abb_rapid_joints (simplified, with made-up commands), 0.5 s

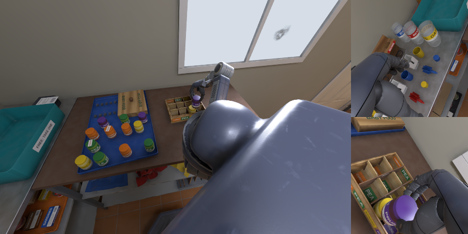R joints 77 47 -4 76 35 -100 -47, 316 -652 170, 0 0 -100, 97 -23 0, 41, tips 15 17 124, 24 73 125, 6 73 125, -10 43 56, -22 42 51. L joints 78 82 -52 112 74 -98 32, 429 355 347, 0 0 -100, -99 -15 0, 96, tips 15 12 123, 21 -106 124, 4 -106 125, -13 -107 122, -28 -104 102. Torso joints 622. Base. Head -56 47. Camera 77 -67 662, 38 -56 -73, -83 -56 0
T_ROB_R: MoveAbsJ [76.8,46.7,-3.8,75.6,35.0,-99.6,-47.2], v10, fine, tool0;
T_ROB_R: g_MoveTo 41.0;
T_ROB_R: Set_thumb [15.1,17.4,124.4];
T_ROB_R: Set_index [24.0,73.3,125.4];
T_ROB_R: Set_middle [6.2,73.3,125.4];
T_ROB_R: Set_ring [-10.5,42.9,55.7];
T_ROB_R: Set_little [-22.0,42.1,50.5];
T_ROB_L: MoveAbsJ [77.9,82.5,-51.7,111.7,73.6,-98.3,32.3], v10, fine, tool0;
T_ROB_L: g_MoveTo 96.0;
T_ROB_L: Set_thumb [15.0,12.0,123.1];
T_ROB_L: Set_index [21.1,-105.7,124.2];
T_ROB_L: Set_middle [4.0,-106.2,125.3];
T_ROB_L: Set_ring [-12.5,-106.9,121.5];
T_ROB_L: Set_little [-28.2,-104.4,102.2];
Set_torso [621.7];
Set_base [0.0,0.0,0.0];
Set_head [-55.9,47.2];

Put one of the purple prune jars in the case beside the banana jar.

T_ROB_R: MoveAbsJ [79.4,50.1,-2.7,66.5,33.9,-95.1,-51.2], v150, fine, tool0;
T_ROB_R: g_MoveTo 26.5;
T_ROB_R: Set_thumb [16.0,35.0,120.9];
T_ROB_R: Set_index [22.9,64.9,123.6];
T_ROB_R: Set_middle [6.0,64.1,123.2];
T_ROB_R: Set_ring [-10.2,42.4,56.0];
T_ROB_R: Set_little [-21.6,42.1,50.5];
Set_base [0.1,0.1,0.0];
